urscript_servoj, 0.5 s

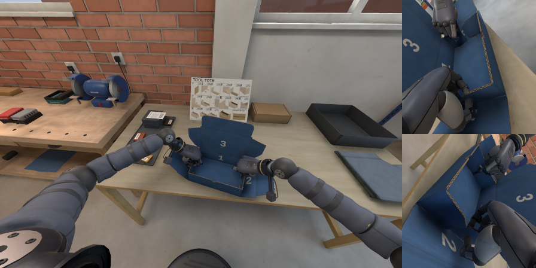R joints 40 45 -59 107 59 -48 -37, 513 -112 35, 38 -2 -92, 16 99 4, 9, tips 17 29 107, 18 61 109, 7 46 62, -10 42 57, -22 41 52. L joints 44 42 -55 96 81 -63 -42, 502 129 34, 2 -1 -100, -18 98 -1, 0, tips 16 -36 105, 19 -51 108, 6 -45 63, -11 -44 55, -22 -42 51. Torso joints 719. Base. Head 11 43. Camera 127 15 616, 72 15 -68, 20 -98 0
servoj([0.6914, 0.7853, -1.0247, 1.8753, 1.0276, -0.8344, -0.6461]) # right
rq_move(230) # right
set_thumb([0.017, 0.029, 0.107]) # right
set_index([0.018, 0.061, 0.109]) # right
set_middle([0.007, 0.046, 0.062]) # right
set_ring([-0.010, 0.042, 0.057]) # right
set_little([-0.022, 0.041, 0.052]) # right
servoj([0.7638, 0.7330, -0.9669, 1.6725, 1.4142, -1.0952, -0.7399]) # left
rq_move(255) # left
set_thumb([0.016, -0.036, 0.105]) # left
set_index([0.019, -0.051, 0.108]) # left
set_middle([0.006, -0.045, 0.063]) # left
set_ring([-0.011, -0.044, 0.055]) # left
set_little([-0.022, -0.042, 0.051]) # left
set_torso([0.719])
set_base([0.000, 0.000, 0.0000])
set_head([0.1999, 0.7514])

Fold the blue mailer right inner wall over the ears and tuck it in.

servoj([0.6947, 0.7807, -1.0270, 1.8581, 1.0392, -0.8345, -0.6579]) # right
rq_move(224) # right
set_thumb([0.018, 0.028, 0.106]) # right
set_index([0.017, 0.065, 0.108]) # right
set_middle([0.006, 0.044, 0.078]) # right
set_ring([-0.010, 0.041, 0.064]) # right
set_little([-0.022, 0.040, 0.057]) # right
servoj([0.7612, 0.7239, -0.9707, 1.6367, 1.4247, -1.1022, -0.7504]) # left
set_thumb([0.018, -0.042, 0.103]) # left
set_index([0.020, -0.047, 0.105]) # left
set_middle([0.006, -0.044, 0.063]) # left
set_little([-0.021, -0.042, 0.051]) # left
set_base([0.000, 0.000, 0.0003])
